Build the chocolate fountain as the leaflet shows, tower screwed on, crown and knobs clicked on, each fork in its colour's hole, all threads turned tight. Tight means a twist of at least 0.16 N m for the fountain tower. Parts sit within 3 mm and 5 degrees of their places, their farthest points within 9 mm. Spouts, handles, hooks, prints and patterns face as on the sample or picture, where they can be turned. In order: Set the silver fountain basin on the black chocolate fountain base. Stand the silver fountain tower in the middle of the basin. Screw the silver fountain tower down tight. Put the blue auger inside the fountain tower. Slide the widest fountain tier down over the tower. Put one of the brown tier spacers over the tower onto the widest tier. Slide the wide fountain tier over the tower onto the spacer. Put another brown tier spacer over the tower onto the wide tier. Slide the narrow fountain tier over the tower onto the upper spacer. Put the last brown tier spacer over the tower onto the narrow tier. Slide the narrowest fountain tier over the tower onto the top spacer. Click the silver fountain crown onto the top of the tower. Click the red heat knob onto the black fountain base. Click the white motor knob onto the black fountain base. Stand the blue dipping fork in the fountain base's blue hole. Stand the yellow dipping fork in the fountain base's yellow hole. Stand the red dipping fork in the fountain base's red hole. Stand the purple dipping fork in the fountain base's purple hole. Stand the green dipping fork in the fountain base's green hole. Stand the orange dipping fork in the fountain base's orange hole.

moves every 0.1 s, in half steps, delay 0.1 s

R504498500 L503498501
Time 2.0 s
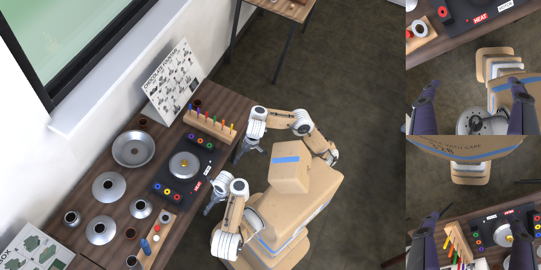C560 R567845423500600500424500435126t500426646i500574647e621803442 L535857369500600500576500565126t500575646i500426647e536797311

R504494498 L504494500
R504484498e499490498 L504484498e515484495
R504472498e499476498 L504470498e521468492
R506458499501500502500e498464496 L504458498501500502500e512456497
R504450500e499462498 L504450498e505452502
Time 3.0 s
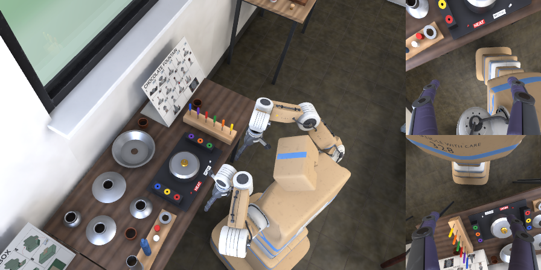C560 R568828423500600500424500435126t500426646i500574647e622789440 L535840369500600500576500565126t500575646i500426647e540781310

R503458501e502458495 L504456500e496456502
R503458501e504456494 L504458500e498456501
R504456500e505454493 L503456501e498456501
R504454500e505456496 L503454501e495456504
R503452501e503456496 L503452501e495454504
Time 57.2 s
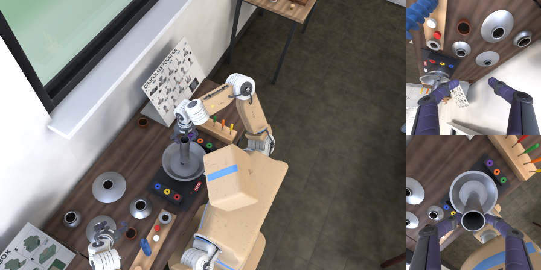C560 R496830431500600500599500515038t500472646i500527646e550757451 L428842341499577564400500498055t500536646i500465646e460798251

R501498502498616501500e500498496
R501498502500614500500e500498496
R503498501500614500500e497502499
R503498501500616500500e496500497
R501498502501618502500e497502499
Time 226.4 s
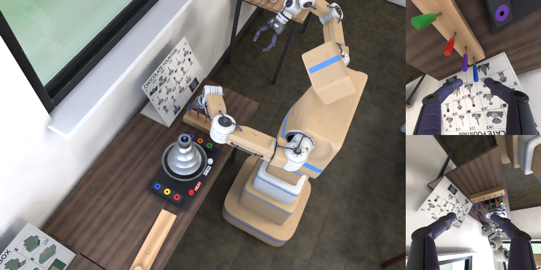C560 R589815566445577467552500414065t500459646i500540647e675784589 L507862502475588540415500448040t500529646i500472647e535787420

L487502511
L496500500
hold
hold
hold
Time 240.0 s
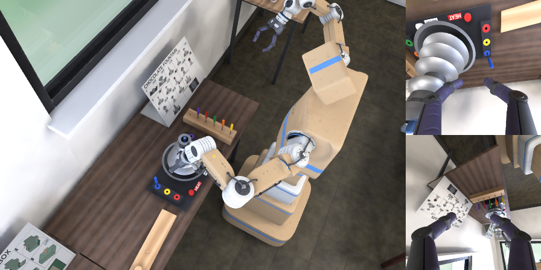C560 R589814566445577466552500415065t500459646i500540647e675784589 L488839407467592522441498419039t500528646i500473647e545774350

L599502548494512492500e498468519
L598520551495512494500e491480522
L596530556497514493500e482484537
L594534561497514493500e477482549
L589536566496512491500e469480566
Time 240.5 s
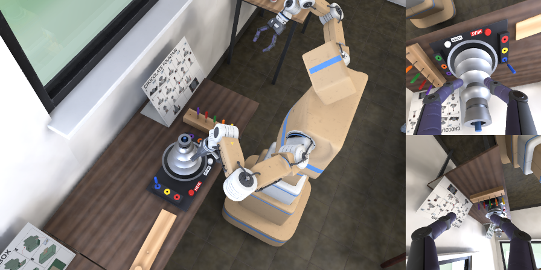C560 R589815566445577467552500415065t500459646i500540647e675784589 L514838420473594521432497427039t500528646i500473647e545766355

L587536569497512493500e467480580
L583534571497512493500
L580534575497512493500
L573532578497512493500
L568534581497512493500
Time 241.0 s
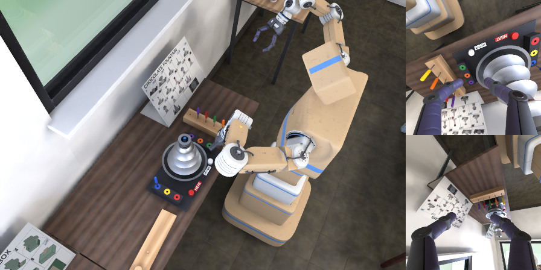C560 R589814566445577467552500415065t500459646i500540647e675784589 L535847438480596519425497434039t500528646i500473647e538760377

L563534585497512495500e493504623
L558534590497512495500
L552532590497512495500
L546532591497512495500
L534528581497512495500
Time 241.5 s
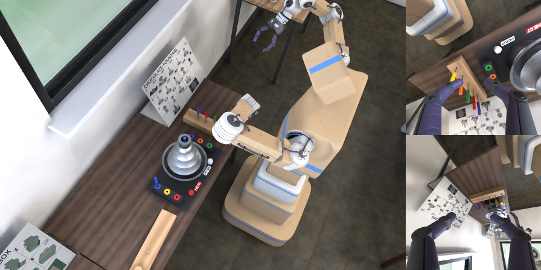C560 R589815566445577467552500415065t500459646i500540647e675784589 L550856458486598516419498442039t500528646i500473647e537762409

L526522568498510496500
L516514548499506498500
L511508528
L505502511502502499500
hold
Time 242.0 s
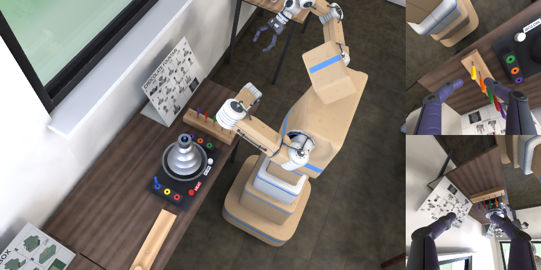C560 R589815566445577467552500415065t500459646i500540647e675784589 L558863477491599514414499448039t500528646i500473647e541768426

hold
hold
hold
hold
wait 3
L499498494
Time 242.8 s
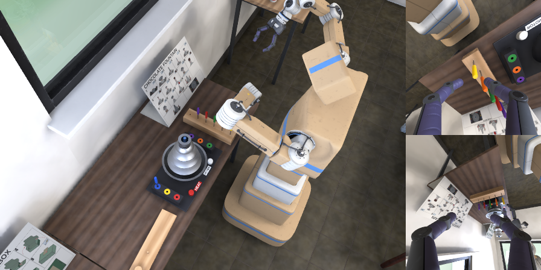C560 R589815566445577466552500415065t500459646i500540647e675784589 L558863478491598515414500449039t500528646i500473647e541768426

hold
hold
hold
L499508498t500495500i500505500
L496520497
L495534498t500495500i500505500e497520508
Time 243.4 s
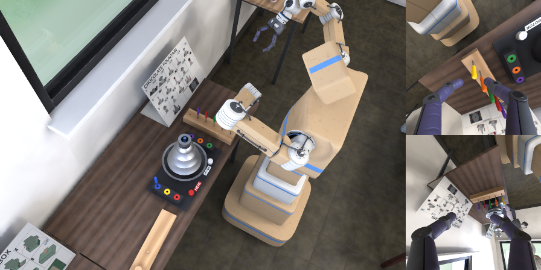C560 R589815566445577466552500415065t500459646i500540647e675784589 L557863477491598515414500449037t500527646i500474647e541769426

L495540498t500495500i500506500
L496532497t500495500i500505500
L496522497t500495500i500505500
L498508496t500495500i500506500
Lt500495500i500506500
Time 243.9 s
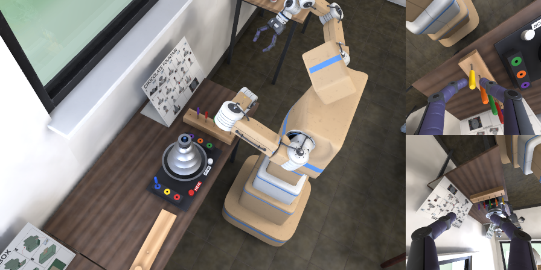C560 R589815566445577466552500415065t500459646i500540647e675784589 L556871477491598515414500449022t500519646i500481647e540774427

Lt500495500i500506500
Lt500495500i500501500
Lt500495500
Lt500495500i500500499
Lt500498499i500507498
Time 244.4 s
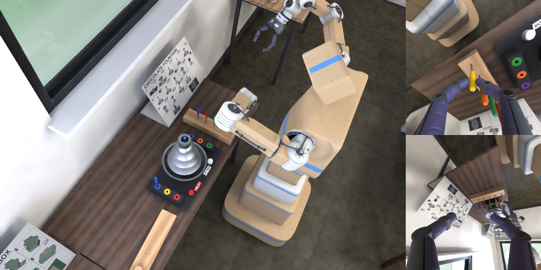C560 R589815566445577466552500415065t500459646i500540647e675784589 L556872477491598515414500449010t500511646i500485647e540774427

Li500510497
Lt500499499
L501496497t500497499i500508498
L501488497i500506498
L500478496t500496498
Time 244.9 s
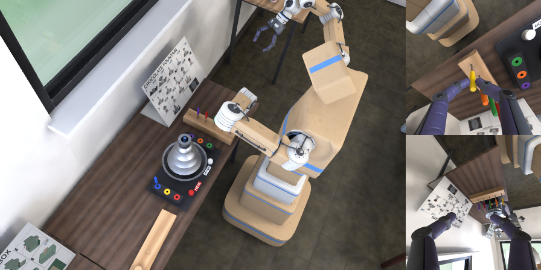C560 R589815566445577466552500415065t500459646i500540647e675784589 L556872477491598515414500449008t500511646i500487647e540774427

L500464496
L501452497500498500500
L501434493500496500500i500507497
L498422481500494500500
L491428449500490500500t500495498
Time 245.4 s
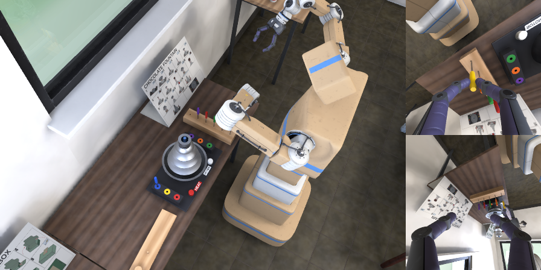C560 R589815566445577466552500415065t500459646i500540647e675784589 L556862477491598515415500448008t500511646i500487647e540768424

L482444416500488500500e488460419
L472458396499488498500e486468400
L466470392499488498500e489480394
L459476396497488499500
L453476396498486501500
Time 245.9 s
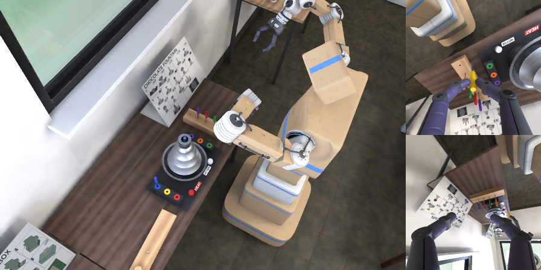C560 R589814566445577466552500415065t500459646i500540647e675784589 L550849457490598515420500440007t500511646i500487647e537758402

L446476402498488501500
L439474401498488501500
L433474406500488500500
L429476412500486500500e529506413
L423476417498486501500e531498430
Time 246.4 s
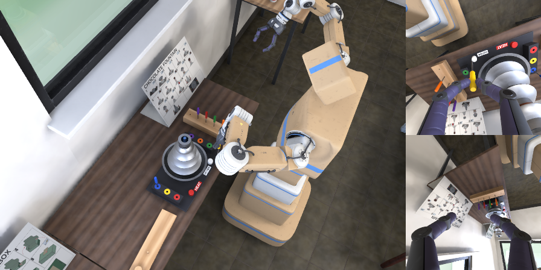C560 R589814566445577466552500415065t500459646i500540647e675784589 L535843432488598513427500431007t500511646i500487647e539760372

L418476422498488501500e524504449
L414480428498488501500e514512464
L410484432498486501500e507512481
L405492437498486501500e498508496
L403502440497488504500
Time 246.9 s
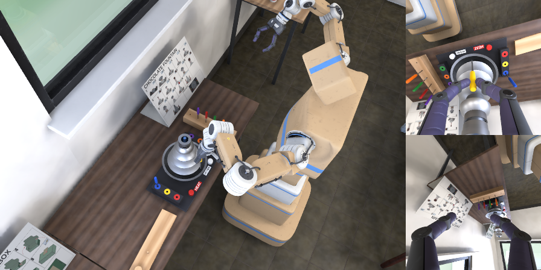C560 R589815566445577466552500415065t500459646i500540647e675784589 L513838413488599512436501423007t500511646i500487647e545762357

L403516447497488504500
L405530450499486503500
L411550458499486503500
L419568466497488504500
L434570474497490504500
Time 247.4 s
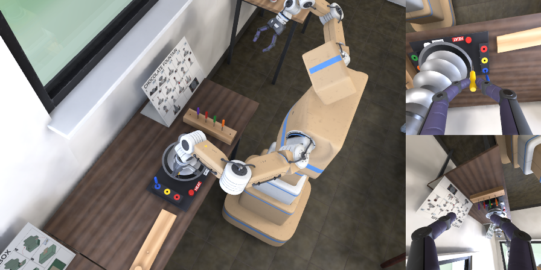C560 R589814566445577467552500415065t500459646i500540647e675784589 L489844400487599510445502417007t500511646i500487647e541766361

L448562480499490503500e474546533
L465544488500492504500e479540526
L479528492e486530518
L492510497
hold
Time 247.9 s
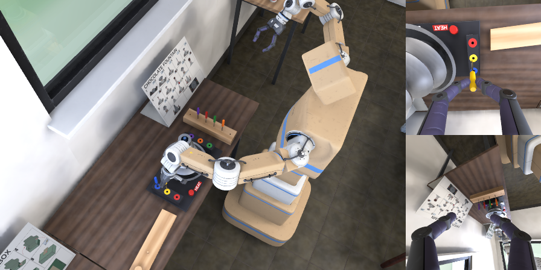C560 R589814566445577467552500415065t500459646i500540647e675784589 L477858395485599509451500413007t500511646i500487647e535776368

hold
hold
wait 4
L503498501
L504496503
L504496505
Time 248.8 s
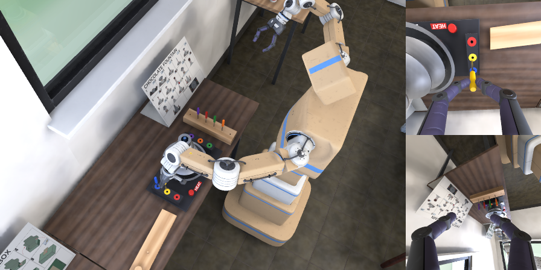C560 R589814566445577467552500415065t500459646i500540647e675784589 L476859395484598508451500413007t500511646i500487647e535776368

L505496502
hold
hold
L505500496496500497500
L508502494494500496500
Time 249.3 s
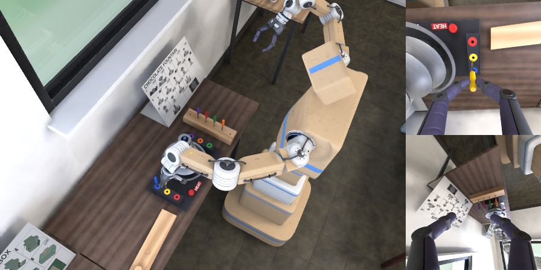C560 R589814566445577467552500415065t500459646i500540647e675784589 L476859395484598508451500413007t500511646i500487647e535776368

hold
hold
hold
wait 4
L503498496498500501500
L501500497
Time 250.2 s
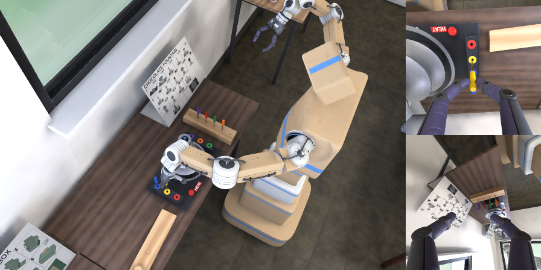C560 R589814566445577467552500415065t500459646i500540647e675784589 L477859395486599506451498413007t500511646i500487647e535776369

L502500499
L502502499
L504504498
L504508498
hold
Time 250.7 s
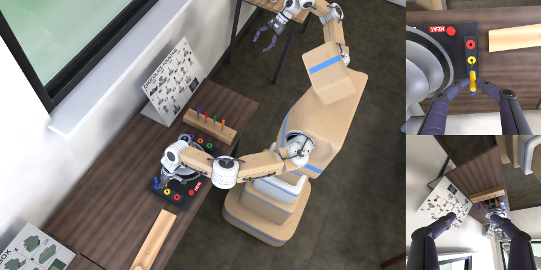C560 R589814566445577467552500415065t500459646i500540647e675784589 L477861394486599505451497413007t500511646i500487647e535776370

hold
hold
L503504501
L503512501
L503520501
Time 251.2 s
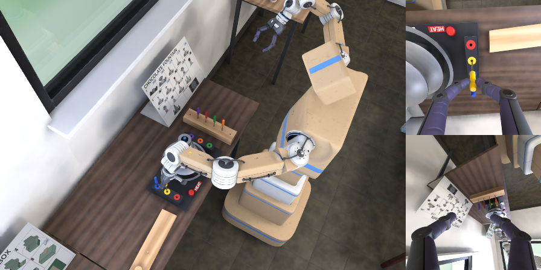C560 R589814566445577467552500415065t500459646i500540647e675784589 L477863394486599505451497413007t500511646i500487647e534777370

L501524502501500502500
L502528499
L502526499e495526504
L502520499
L502514499
